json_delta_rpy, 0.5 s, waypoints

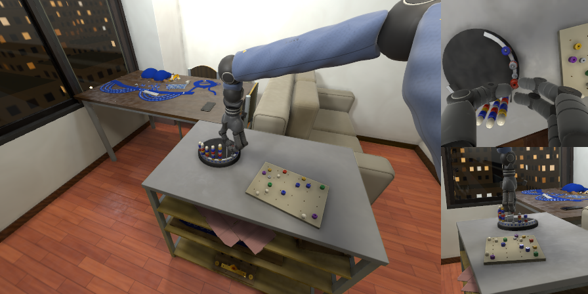R 814 17 100, 1 -1 -100, -70 -71 0, 6, tips 0 -16 159, 15 15 161, -15 9 159. Base. Camera 143 5 624, 78 7 -62, 9 -100 0

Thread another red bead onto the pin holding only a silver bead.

{"arm": {"position": {"x": 0.1, "y": 0.0, "z": -40.8}, "grip": 0.00, "thumb": {"thumb_x": 0.0, "thumb_y": 3.2, "thumb_z": -2.0}, "index": {"index_x": 0.0, "index_y": -5.4, "index_z": -2.7}, "middle": {"middle_x": 0.0, "middle_y": 0.3, "middle_z": 0.2}}}
